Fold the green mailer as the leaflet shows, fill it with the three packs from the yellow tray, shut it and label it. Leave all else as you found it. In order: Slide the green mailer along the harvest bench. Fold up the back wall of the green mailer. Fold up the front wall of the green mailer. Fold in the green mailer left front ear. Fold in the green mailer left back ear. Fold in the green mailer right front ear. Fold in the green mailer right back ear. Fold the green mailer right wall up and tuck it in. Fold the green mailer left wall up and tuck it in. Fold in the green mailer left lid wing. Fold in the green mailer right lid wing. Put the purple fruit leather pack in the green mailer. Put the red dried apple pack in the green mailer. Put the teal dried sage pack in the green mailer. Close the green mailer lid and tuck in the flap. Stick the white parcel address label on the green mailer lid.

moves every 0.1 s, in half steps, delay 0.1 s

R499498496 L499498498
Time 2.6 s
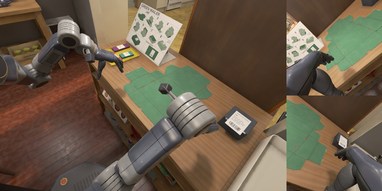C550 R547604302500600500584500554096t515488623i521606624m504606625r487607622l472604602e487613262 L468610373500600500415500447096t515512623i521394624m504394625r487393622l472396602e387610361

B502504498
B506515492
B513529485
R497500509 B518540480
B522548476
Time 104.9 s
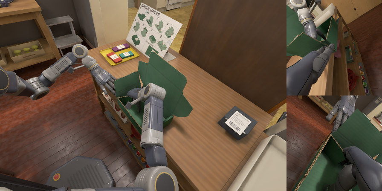C550 R497650357500600502440498580069t514502624i521587626m504584625r487587622l472591608e516606261 L455650378516598490415518550030t556396574i526356596m503346602r482356598l460377585e370641360

Rt501501501 L473546506486480473500i501497496m502497495
Rl500498500 L481550499487478470500i501499498m500499499
Rt502504501 L483550492489482470500i501501500m499500500
Rt502505500m500503501 L472546491490494474500i501502501m499501500
Rt503506500l500498501 L456538492490512482500m499501501
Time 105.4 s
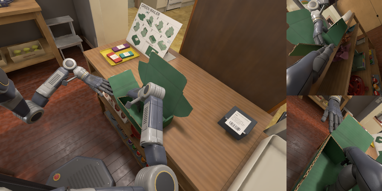C550 R497650357500600501440500580072t514501624i521587625m504589625r487587622l472590608e516606262 L449662377544588484418547532030t556396574i527356597m505346602r482356598l460377585e373651333

Rt503506500i499502500m500501502l500500501 L434520497493534492500i499500500e470488532
Rt503507501l500499501 L427506501498544499500i499501500
Rt503508501m500500502 L453500503501528502500
Rt503510501i499501501m500500502l500501500 Li500501500
Rm500500502 L502500501499502502500i501496495
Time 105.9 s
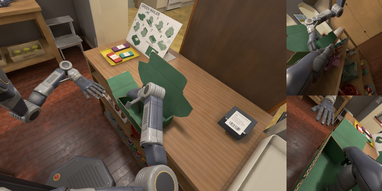C550 R497650358500600501440500580070t514502624i521587625m504588625r487587622l472589609e516606262 L435665376544585470431553549027t556396574i526361602m504347602r482356598l460377585e367649340

Rt503511500
Rm500499502 L501502502
Rt503510500 L501502502500500500500i500497496
Rm500498502 Li500501500
Rl499502499 Lt506504502i499503503m500501501
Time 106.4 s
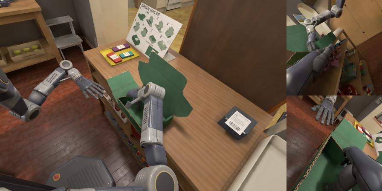C550 R497650358500600501440499580064t516508624i521586626m504588625r487587622l472590609e516606262 L435665376543585469431553549028t556396574i527360601m504347602r482356598l460377585e367649341

Lt521524515i498511510m500507506r501503503l501500501
Ri500501499l499501499 Lt519553533i496520515m500522516r502512511l503503505
Rm500498501l500501499 Lt492579545i496527516m500535519r504520516l506508509
Rl499502498 Lt448590536i497521511m500532515r504525517l509514513
Rt501506501m500497502l499503498 Lt447564517m500521507r503519510l509514512
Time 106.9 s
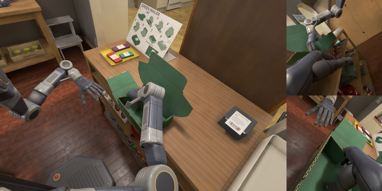C550 R497650358501600501440500580065t516508624i521587625m504588625r487587622l473587610e516606262 L435666376543585469431553549085t544489626i521394624m504384624r486380616l468388597e367649341

Rl499504498 Lt460536501m500513502r502515507
Rm499497502l499506497 Lt484515497r501510504l502505504
Rt501507500l498507497 Lt492506498
Ri500500501l498507496
Rt501505500i500502501m499500502r500502500l498509496 Lt498496501i500502500m500503500r500503500l501501500
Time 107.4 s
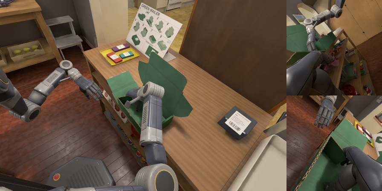C550 R497650358501600501440500580065t516507625i521587625m504587625r487587622l472592608e516606262 L435666376543585469431553549096t516512623i521395624m504394625r488392622l471396602e367649341

R502534493t500495501i500512500m499510502r500511500l499513493 Lt499486501i500510501m500511500r500511500l501507504
R499532496t500491501i500515499m499513502r500512500l500511494 Lt500484501i500514500m500513500r500512500l501508504
R498530499496500501500t500488500i500516498m499515501l500509495 Lt500487500i500513500m500513500r500512500
R499528498502500506500t500486499i500512498m499518501 Lt500495500i500511500m499512500r500512500l500507503
R496524501507500508500t500490498i500512498m499519500l500502499 L500500500t500495500m499505500r500510500l500508503
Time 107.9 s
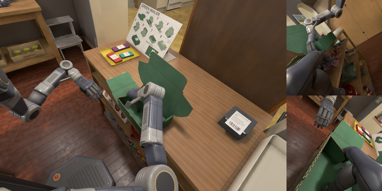C550 R496650358499600502440498580082t515500626i521600625m504595627r487599622l471607600e516606262 L435666376543585469431553549068t515495624i521412625m504411625r488409622l472405607e367649341

R498522499514500511500t501491498 Lm500505500r500505500l500508502
R501516496520498517500t500497499i500498501m500507499l501499501 Lt500492500i500502500m501500500r500502500
R504514493523498520500t500507501i500490502m501495499l501497502 Lt500499500i500501500m500501500
R507512489528500523500i500490502m501490499r500494500 Li500499500m500501500
R507512488530500524500t500510502e477558457 Li500499500
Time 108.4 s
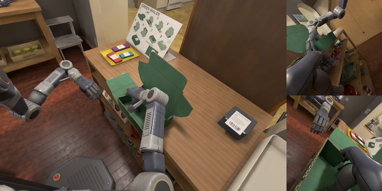C550 R496648359487598517441478578091t515492624i521598626m504598625r487598622l472605601e514614256 L435665376543585469431553549060t515490624i521416625m504414625r488415622l472413609e367649340

R505512488530500524500t500510502m500496500e472558460 L499486502
R503514491532500524500t500510502i500498501r500498500e465562467 L497464509501500502500
R502516493532500524500i500498500m500498500r500498500e460560472 L496452514
R500518494530498524500t499511501i500497500 L496450514502500501500
R503502489522498518500t499512502m500498500 L496452514502498501500
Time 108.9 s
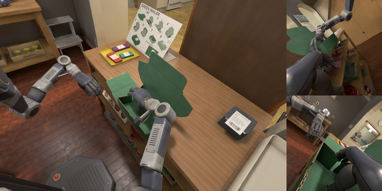C550 R498644356470586540448450569083t516496625i521594626m504593625r487592622l472605602e509624248 L434655379542586471430551549061t515491624i521415625m504415625r488415622l472413609e365647345

R508480483t499510501 L494452514501498502500
R519458472502500501500t500503500r500498500 L493450512
R530452454486500489500t500491498i500504499m500506500r500507500l500493504e531462472 L492450509502500501500e479480533
R537470443473500481500e543442475 L495464504e479482527
R541490440465502473500t500493499l500496502 L496484501500500500500
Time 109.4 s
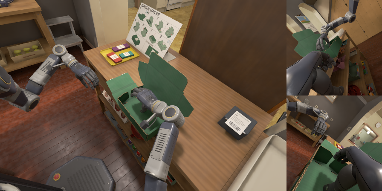C550 R504636348475591532445459573084t515498624i521597625m504597625r487597622l472599605e513618243 L433644382541587472429549550061t515491624i521415625m504415625r488415622l472413609e361643353

R543504441459502468500
R544510443457502469500
R534536454468502476500 L499502498
R523570466481502487500e499500490
R513576480492500494500e491518490
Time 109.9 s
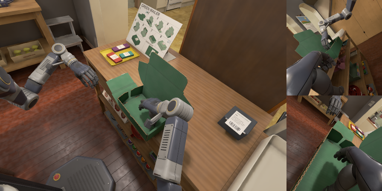C550 R515645334498600502442497581088t515495624i521598625m504598625r487599622l472599605e519608239 L433643382541587472429550549061t515491624i521415625m504415625r488415622l472413609e361642353

R505556490e491520497
R499530498
hold
Rt500502500
Rm500501501
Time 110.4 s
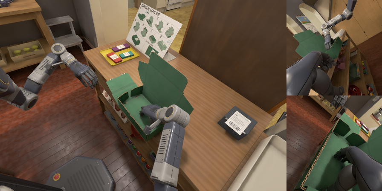C550 R516651333500600502442498581089t515493624i521598625m504597624r487599622l472599605e518610239 L433644382541587472429550549061t515491624i521415625m504415625r488415622l472413609e361642353

R501520496t500503501
Rt500504501m500502502
L513500509503500503500
Rt500504501 L550506535510498514500
Rm499502502 L584510557515498523500
Rt500504501 L595510559514498521500
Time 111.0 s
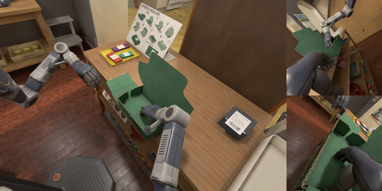C550 R516650333500600502442498581089t515494624i521598625m504598625r487599622l472599605e518610238 L439645387535591476425542551061t515491624i521415625m504415625r488415622l472413609e364637363

L588508549510498512500e542456573
L575504528499500498500m499496501e538472543
Rt498505501 L559498510489502483500m499495501
Rt497506501m503501501 L539494492478504467500
L526492482474504462500m498493501
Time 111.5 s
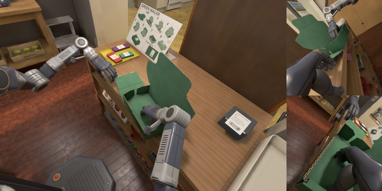C550 R516650333500600503443497582091t516492624i521598625m501599625r487599622l472599605e518610238 L458645397537589475426545551058t515491624i521415625m505420625r487417622l472413609e373632373

Rt497508501m504500501 L526484474476506468500m498493500r501497500
Rt498509501m504499501 L530474468482508476500m498493500
Rt498509502 L533470463490508486500m498494500r501499500
Rt498510502m503497501 L534468461494508493500
Rm502496501 L534466461494508495500
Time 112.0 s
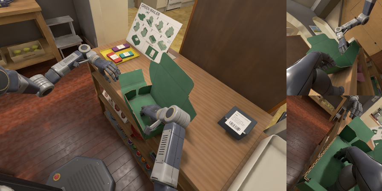C550 R516650333500600502443498582092t515493624i521598625m504602625r487599622l472599605e518610238 L466638389555572458443569545062t515491624i521415625m504413625r488414621l472413609e378636369

Rt499510501m501495501 L536468460494508495500m498499500r500501500e514496506
Rt499511502m501495502 L538474460497508497500m498500500e515496508
Rm501494502 L539480455498510499500m499500500e518498505
L539484455498510499500m499501500
Rm500494501 L541486456498508501500
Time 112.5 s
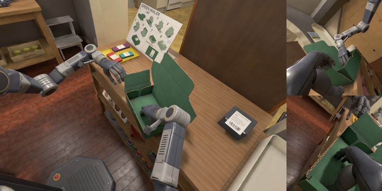C550 R516650333500600502442498582090t514495624i521598625m505601625r487599622l472599605e518610238 L475630378553568450450573547062t515491624i521415625m503414625r488415621l472413609e383635371

Rm500494501 L541492456498510499500
Rt501510501 L539500455499512498500m500500501
Rm500493501 L539510455502512501500m501500501
Rt501511501 L537522458509510508500
L531536464517506516500m501497501e516488512
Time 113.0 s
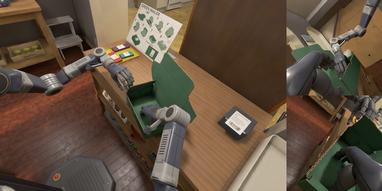C550 R516650333500600502442498581090t514494624i521598625m505600625r487599622l472599605e518610238 L486630366548569446455572552059t515491624i521415625m503418625r488415621l472413609e391634372

Rt502512501m499493501 L521540473520502519500m501496501e508488512
Rt502512502 L511526486514500511500e504494507
Rm499492501 L503508495505500503500
Rt503512502 L500502500
Rt503513502m500491502 Lt499499500
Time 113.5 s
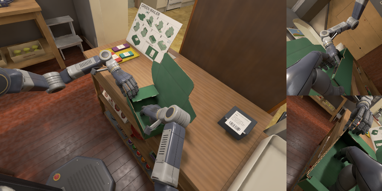C550 R516650333500600502442498581090t514494624i521598625m504600625r487599622l472599605e518610238 L489636362540579453450562560062t516491624i521415625m504414626r488415621l472413609e392632373

L502500499505500503500i500501500m500501499
L502494499515500508500m500502499
Rt503513502m500490501 L501488502524500510500
Rt504513502 L501488504526506511500m500502500
L504492505524514510500m499503500
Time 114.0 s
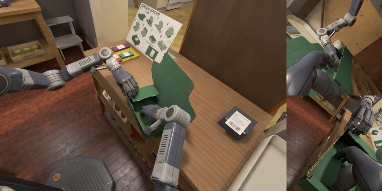C550 R516650333500600502442498581090t514494624i521598625m504600625r487599622l472599605e518610238 L489635363536586463447551568061t515491624i521415625m504414625r488415621l472413609e393628377

Rt504514502m499489501 L508498506512524507500
L509502508502528501500
L509502508496528499500
Rt505515502 L509504508491524498500m500502500
Rm500489501 L508506506482516497500
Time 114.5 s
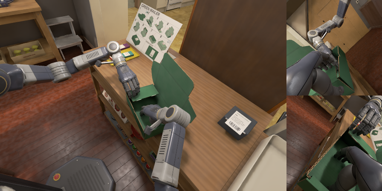C550 R516650333500600502441498581088t514495624i521598625m504598625r487599622l472599605e518610239 L490635365524589461463546581060t515491624i521416625m503415625r488415621l472413609e404619382

Rt505513502 L509510503478506496500m501502500
Rt504512502m500493501 L514510506480500497500
L522508510485496498500
Rt504510502m499497502 L527504513489492499500
Rm499499501 L529504512494492500500
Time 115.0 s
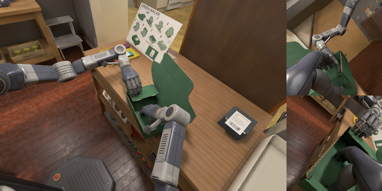C550 R516650333500600502441499581082t515498625i521598625m504593625r487599622l472599605e518609239 L494636367526580446467560573060t515491624i521416625m505416625r488415621l472413609e411618380

Rt503508501 L530504510498494501500e521480502
Rt503507501m500501501 L525504507500496500500
Rm500502501 L514502504m499501500
Rt503506500m500503501
Rt503505500m499504501
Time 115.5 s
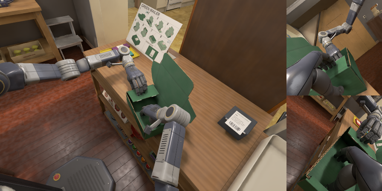C550 R516650333500600501442499581082t516499625i521598625m504593625r487599622l472599605e518609239 L500636369528579445465562570060t515490624i521416625m504416625r488415621l472413609e415615380

Rt503504500m499505501 L499502498
Rt503503501m499505501 L501504498502500501500t500495500i500505500r500505500l500506500
Rm499506501 L505510496508500506500m501500500
Rt502502501m499507501 L508516493515500508500t500495500i500501500r500505500l500506500
Rt502501500m499508501 L507516494517500509500t500499500i500501500m500501500r500504500
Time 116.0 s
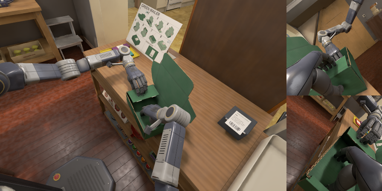C550 R516650333500600501442499581082t516499625i521598625m504594625r487599622l472599605e518609239 L501638368526581448463558573055t515487624i521418625m504416625r488419621l472419609e415615380

Rt502500500m499509501 L503512495517500509500t500493500i500504500m500502500
Rm499510501 L501512498517500508500
Rt502499500m499511500 L501514498518500505500i500505500m500502500l500501500
Rt502498500 L499514498518500503500t501494500i500505500m500503500r500501500l500502500
Rt502498500m499510500 L499516498518500503500t501495499i500505500m500503500l500503500
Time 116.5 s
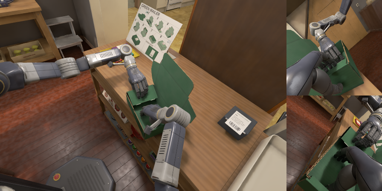C550 R516650333500600502442499581085t515498625i521598625m504598626r487599622l472599605e518609239 L501641368520590463460543581048t515483624i521421625m504418625r488422621l472421609e414613381

Rt502498500 L499518498518500503500t500495499i500505500m500503500l500503500
Rt502497499 L499516498517498501500t500496499i500506499m500503499l500503500
Rm500505500 L499514498517498501500t500496500m500503500r500501500
Rt502496499 L498516499517500501500l500502500
Rm500502500 L498516501517500501500t500496500i500504500m500502500l500502500
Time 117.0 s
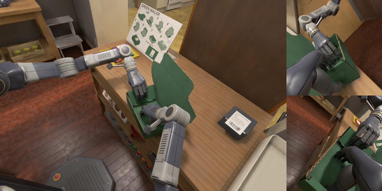C550 R516650333500600502442499581088t515497624i521598625m503603625r487599622l472599605e518609239 L500645369519596478459528587039t515478624i521425625m504423625r488423621l472425609e412614382

Rt502496500m500501500 L498514501517498501500t500495499i500505500m500502500r500501500l500502500e488496508
Rm500499500 L498512501516498499500t500494499i500507500m500503500l500502500
Rt502497500m500499501 L499512502515498500500t500494499i499507500m500503500r500501500l500502500
Rm501498501 L499512502513498500500t500494499i499507499m500503499r500501500l500502500
Rm501497501 L498510501511498501500t501493499i500507499m500504500r500502500l500503500
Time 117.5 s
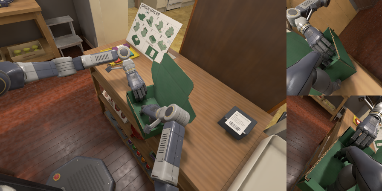C550 R516650333500600501442499581089t515496625i521598625m503602625r487599622l472599605e518609239 L500648370519598494457514589027t515471623i521430625m504427625r488425622l472429609e409614383

L498510501510498499500t501493499i500508499m500504500l500503500
Rm501496501 L497512503508500500500t501492498i500509498r500502500
Rt501497499m501495501 L497512505507500502500t501491498i500511498m500504499r500502500l500502500
Rm501494501 L498514507t501490498i500512497m500505499
Rt501496499 L496514507503500503500i500513497r500502500
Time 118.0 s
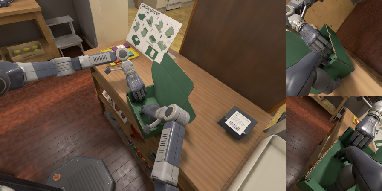C550 R516650333500600502442499581089t515496624i521598625m503602625r487599622l472599605e518609239 L500648370520598500457509590024t515469623i521430625m504429625r488428621l472432609e408614384

Rm501493501 L495516510t501489497i499514497r500502500
Rt502497500m501492501 L495514512499500502500t501488496m500506498r500502500
L493514512496500499500i500515496r500503500
Rm502492501 L494512514494500500500t502488496i500517496m500508498
Rm502492501 L494512514494500500500t502487496i500518495r500504499l501502500
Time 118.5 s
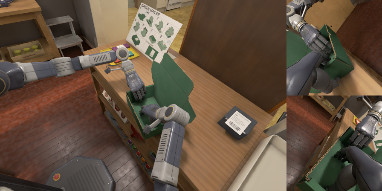C550 R516650333500600502442499581088t515496625i521598625m504600625r487599622l472599605e518609239 L499649371521598497458512590022t515466622i521429625m504429625r488429622l472432609e408615383

Rm501492501 L494510514494500500500i500519495r500505499
L494510514494500500500t502486495m500509497
Rm500493501 L493508512493500498500t502486495i499520494l500502500
L493508512493500498500t502485495m500510497
Rt502496499m500493501 L493506512491500498500t502484495i499521494
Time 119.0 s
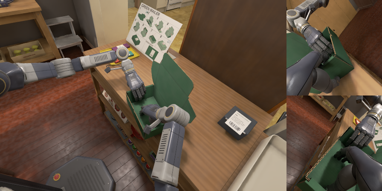C550 R516650333500600502442499581087t515496625i521598625m505599625r487599622l472599605e518609239 L499649371524597489460520589021t515465622i520429625m504429625r488429622l472431609e408616383

L495504512491500498500
Rm500493501 Lt503482493i500522493m501511496r500505498l500504499
Lt503482492i500521493m501511496r500505499
Li500520493l500504500
Lt502483493i500517494r500503500l500504500
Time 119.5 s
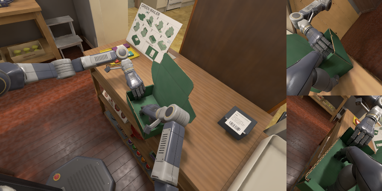C550 R516650333500600502442498581088t515495624i521598625m505598625r487599622l472599605e518610239 L499649372525596485460524589007t515459621i520439624m504437623r488435621l472433609e408616382

Lr500502500l500504500
Rt502498500 L497502503t502483493i500516494m500506498r500502500l501505499
L497500505496498499500i500515495m500505499r500502500l501505499
Rt502499500 L495498506491500497500r500503500
Rm499494501 L496498507488500495500t502482493m500506499r500503499
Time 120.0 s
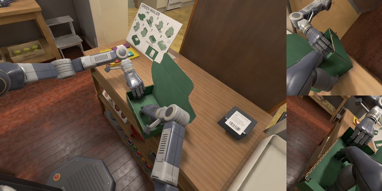C550 R516650333500600502442498581088t515495624i521598625m504598625r487599622l472599605e518610239 L499649372525595484461525588004t515459621i522441624m504439623r488437621l472435609e408616382

Rm499494501 L496498507491500497500i498516494m500506498
L496498507493498498500
hold
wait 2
Rt503498500
hold
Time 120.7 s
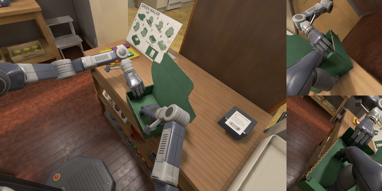C550 R516650333500600502441498581087t515496625i521598625m504598625r487599622l472599605e518610239 L499649372525595481462528588004t515460622i520441624m504440624r487438621l472435609e408617382

hold
L496498507
R500522494 L492498507t503481492m500506497 B501500499
R496522493 L487498506 B503501497
R491522490499500502500m500494501 L482498503495496497500 B506501496
R487522491499498502500 L476498503 B508502494
R483522491 L471498502493496498500 B509502493
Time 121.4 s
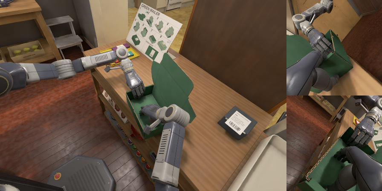C550 R516650333499600502441498581088t515496625i521598625m504598625r487599622l472599605e519610239 L499649372525595481462528588004t514460622i520441624m504440623r487438621l471435609e408618384

R480522489498498501500 L470498503493494496500e463516501 B511502491
R476522488498496501500 L465498502494494495500 B512502491
R476522488499496502500 L463498501495494497500 B513503490
R474522489499496502500 L460498499493494498500t503482493i500515494m501507497 B514503489
R471522488498496501500 L458498500493494498500 B515503488
